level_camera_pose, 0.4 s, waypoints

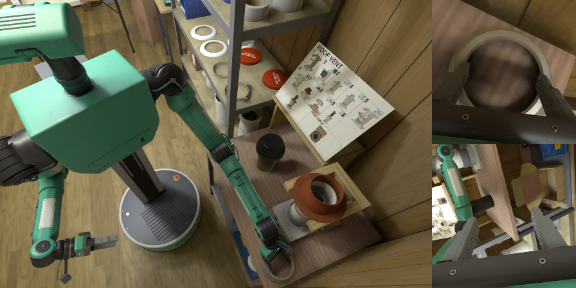R -401 891 154, 87 44 24, -43 90 -8, 68. L 255 1060 101, 34 81 -47, -81 -1 -59, 87. Base. Camera 1813, -1 83 55, 100 1 0
R400723288587544524457590492068 L564765275534581453419499441087 B500500500

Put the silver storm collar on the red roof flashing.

R400723289587544524457590491068 L564762275534582453419499441094 B500500499
